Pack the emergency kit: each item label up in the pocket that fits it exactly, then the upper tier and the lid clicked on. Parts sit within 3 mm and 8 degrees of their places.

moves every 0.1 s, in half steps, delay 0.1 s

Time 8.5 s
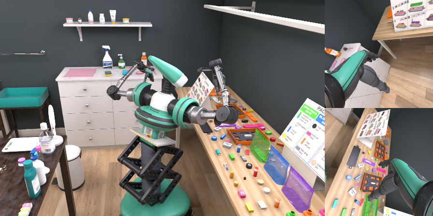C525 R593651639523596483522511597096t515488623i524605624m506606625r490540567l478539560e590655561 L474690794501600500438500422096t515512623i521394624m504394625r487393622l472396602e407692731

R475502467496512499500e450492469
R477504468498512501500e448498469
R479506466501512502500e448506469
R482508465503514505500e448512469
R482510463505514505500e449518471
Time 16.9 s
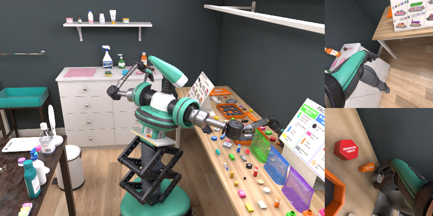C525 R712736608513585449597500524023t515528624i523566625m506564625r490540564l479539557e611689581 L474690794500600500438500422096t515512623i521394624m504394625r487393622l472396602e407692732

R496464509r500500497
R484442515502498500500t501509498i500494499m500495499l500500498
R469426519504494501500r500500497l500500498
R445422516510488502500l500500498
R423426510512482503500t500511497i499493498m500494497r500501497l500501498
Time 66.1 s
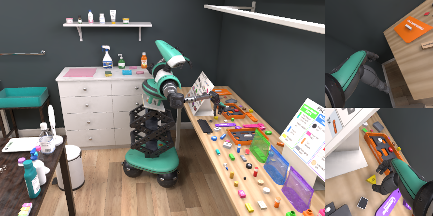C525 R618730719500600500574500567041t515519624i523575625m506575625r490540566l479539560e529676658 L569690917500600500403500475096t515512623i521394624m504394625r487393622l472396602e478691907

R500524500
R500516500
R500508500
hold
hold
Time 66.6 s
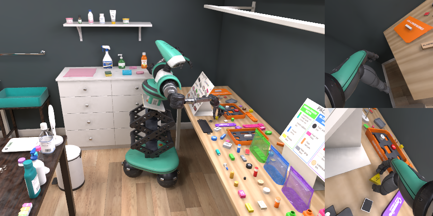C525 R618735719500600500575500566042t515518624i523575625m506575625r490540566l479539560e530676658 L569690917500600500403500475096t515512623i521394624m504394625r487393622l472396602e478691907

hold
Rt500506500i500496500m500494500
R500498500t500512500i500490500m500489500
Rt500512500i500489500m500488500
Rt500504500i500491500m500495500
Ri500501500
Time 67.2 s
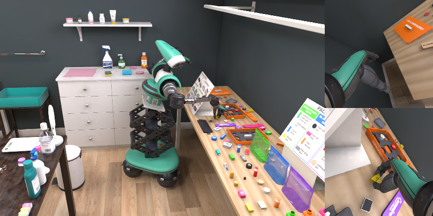C525 R618735719500600500575500566026t515526625i524568625m506567626r490540566l479539560e530676658 L569690917500600500403500475096t515512623i521394624m504394625r487393622l472396602e478691907

Rt501506498i499499499m500498498r500500499l500500499
Rt501513497i499498499m500495498r500500497l500500497
Rt501515496i499494498m500493497l501500497
R500488500r500500497
R500470500i499492499m500493498r500500497l501501497
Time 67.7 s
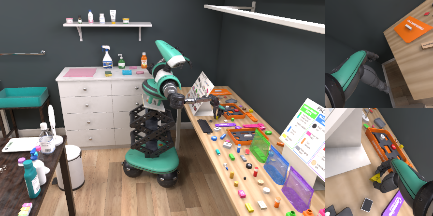C525 R617735719500600500575500566023t515528624i524567625m506566625r490540564l479539557e530676658 L569690917500600500403500475096t515512623i521394624m504394625r487393622l472396602e478691907

R500442500i499493499r500500497
R500414500r500500497
R502392500r500500497l500500498
R503376503
R511376505500504502500i499492498r500501497l500500498
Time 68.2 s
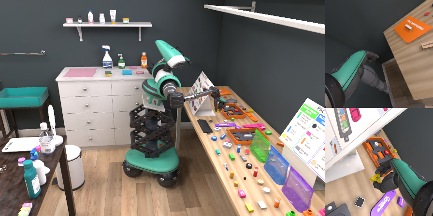C525 R618716719501600500575499566022t515529624i524567626m506565625r490540560l479540554e529675658 L569690917500600500403500475096t515512623i521394624m504394625r487393622l472396602e478691907

R525384508499510504500
R546410515498518508500e595530525
R569440523498526510500i498493498r499501499l500501499
R591470530495536511500
R612492537493544513500
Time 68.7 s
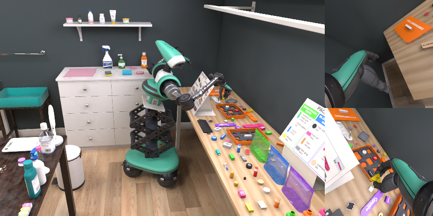C525 R628693722495600500584504555022t515529624i524566625m506565625r490541557l479540552e547680662 L569690917500600500403500475096t515512623i521394624m504394625r487393622l472396602e478691907

R620510541490548514500r500501499l500501499
R614526540489546512500
R591548532490536508500
R561568521493524504500
R533588508496514501500
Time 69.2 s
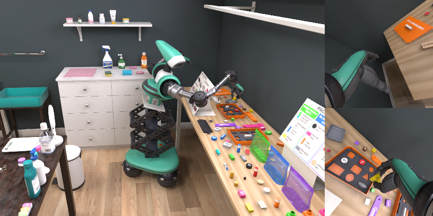C525 R653698731483599497596517522022t515529624i524566625m506565625r490542556l478542551e574682683 L569690918500600500403500475096t515512623i521394624m504394625r487393622l472396602e478691907

R514598501e490530491
R502596499e483528484
R498580500
R498560500
R500540502
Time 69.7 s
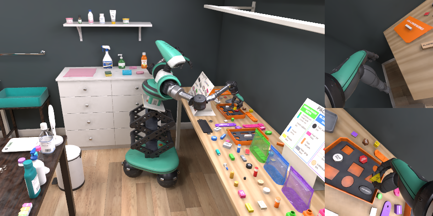C525 R656720732483598497597517518022t515529624i524566625m506565625r490542556l478542551e573689683 L569690917500600500403500475096t515512623i521394624m504394625r487393622l472396602e478691907

R500524500
hold
hold
hold
R498504500
R499510498502500499500
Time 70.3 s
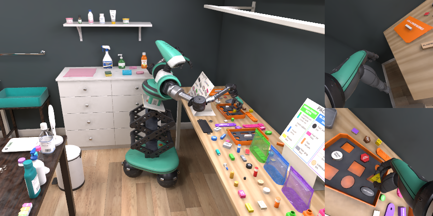C525 R656724732483599497597517518022t515529624i524566625m506565625r490542556l478542551e572691682 L569690917500600500403500475096t515512623i521394624m504394625r487393622l472396602e478691907

R499518496
R499520496501498496500
R500524500500498498500
R500522500
R500518500
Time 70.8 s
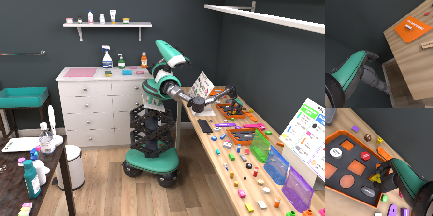C525 R656729731485599498597515519022t515529624i524566625m506565625r490542556l478542551e571693681 L569690917500600500403500475096t515512623i521394624m504394625r487393622l472396602e478691907

R500514500
R503510503
R508506502500500498500
R504504501500500490500
R496504499503500480500
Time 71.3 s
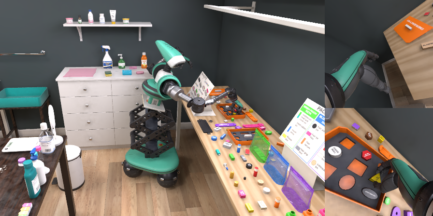C525 R657732731485599498597515519022t515529624i524566625m506565625r490542556l478542551e571694681 L569690917500600500403500475096t515512623i521394624m504394625r487393622l472396602e478691907

R490504498504500474500
R490504498506500477500
R494504499504500484500
hold
hold
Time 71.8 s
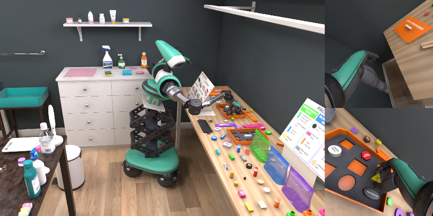C525 R656733731501600501598499519022t515528624i524566625m506565625r490542556l478542551e564695675 L569690917500600500403500475096t515512623i521394624m504394625r487393622l472396602e478691907

hold
Lr500502500
Li501500500m501500500r500520501l501508504
Li502500500r501552487l503537506
Lm502500500r502563457l507561486
Li502500500r502543447l506555457
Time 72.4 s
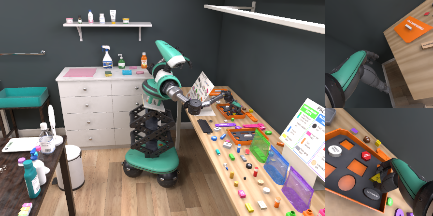C525 R656733731503600501598497519022t515528624i524566625m506565625r490542556l478542551e563695675 L569690917500600500403500475096t515512623i522395624m505394625r488416622l473407607e478691907

Lr502515460l505528453
Lr501502486
Lr500500498l500499491
Rt500509498i499494499m500496499 L500500498500502500500t500498501i500506501m500503500r500500497l500499497
Rt500503499i500498499m500499499 L506504491500510500500t500492501i500511501m500508500
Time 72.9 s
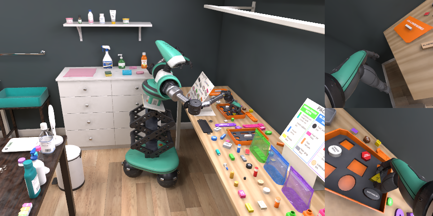C525 R656733731503600501598497519022t515528624i524566625m506565625r490542556l478542551e563695675 L569690917500600500403500475096t515512623i524395624m506394625r490460570l479461561e478691907

Rt500499500i500501500m500501500 L510508482500520500500t500489501i500512501m500512500l500500499
Rt500498500i500501500m500501500 L518514467500534500500t500493501i500505500m500511500
Rt500498500i499502500m500502500 L525518457500546500500t500495500i500503500m500505500
Rt500497500i499502500m500502500 L531522448500556500500t500495501r500500499
Rt500495501i499504500m500504500 L534524442500562500500t500478501i499510501m500508500r500500497l500500498
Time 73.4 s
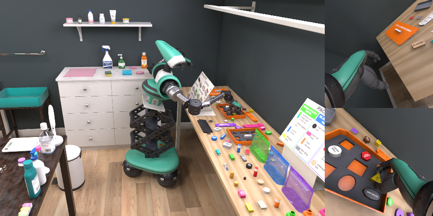C525 R657733731503600501598497519025t515527624i524568626m506567625r490542556l478542551e564695675 L572693911499600500400499497080t515502625i524407626m506407625r490460567l479461560e479691908

Rt500494501 L535526440500566500500t500498500i500501500m500502500r500500499l501500500
Rt500494501i500503500m500503500 L533528440498566500500t500487499i500507500m500508499r500500499l500500499e536486511
Rt500494500i501500500m500501500 L533528440498566500500t500509499i500496499m500497500r500500501l500500501
R498498500 L535524440499564498500r500500501
R498480500i500498500m500499500 L535528439500564500500
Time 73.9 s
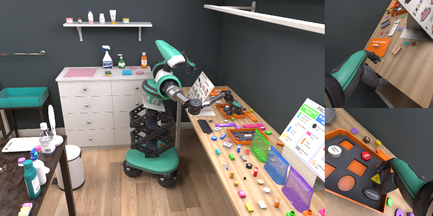C525 R657733731503600501598497519034t515523624i524573626m506571625r490542556l478542551e563695675 L581700897499600500414499551061t515489625i524413626m506413625r490460565l479461559e487686911

R500458498 L535526439500564500500
R499432494t500501500m500501500r500500503l500499503 L535526440500566500500
R490422483500502500500r500499504 L533526440499566498500
R471426456500504502500r500497504l501498506 L533526440499566498500
R454442425500506502500i500501500r500499505l500499504 L533526440498564500500
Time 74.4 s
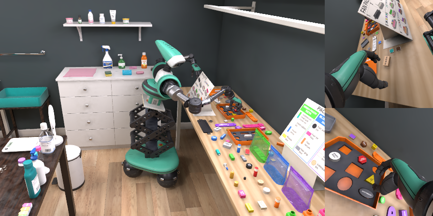C525 R656722730503600501598497518035t515521624i524571626m506571625r490542558l478541553e564692674 L590707882499600500456499590074t515498625i523409625m506408625r490460566l478461559e502676913

R438462399500508502500l500500502 L533528440500562500500
R428476388501510502500r500500504l500500502 L530528443500560500500
R422478387501510502500r500500502 L526528451500552498500
R417472392500510502500r500500502 L522530458500544498500e567484479
R411462400500510502500r500500502l500500502e380440469 L517536471500532500500e549490483
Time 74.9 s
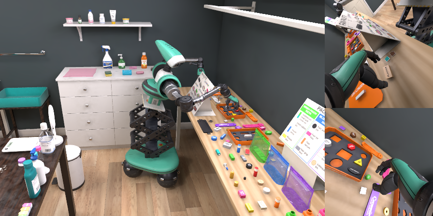C525 R641712706502600501599498511035t515521624i524572626m506572626r490540564l478540558e543682661 L598714867500600500508500600074t515498625i523409625m506408625r490460566l478461559e524669910

R405454407500508502500e379446483 L510542482500520500500e534498488
R404448413501508502500 L504540493500510500500
R404440419501508502500 L500526498
R411444427500508502500l501500500 L498514500
R419452435500506502500
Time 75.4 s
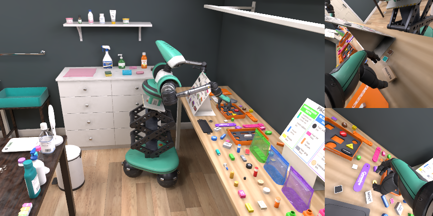C525 R618701683502600500600498503035t515521624i524572626m506572626r490540566l478539559e513669658 L601723863500600500525500597074t515498625i523409625m506408625r490460566l478461559e531669907

R434462447
R449468457501504502500
R462476468
R474484479500502502500
R488492491
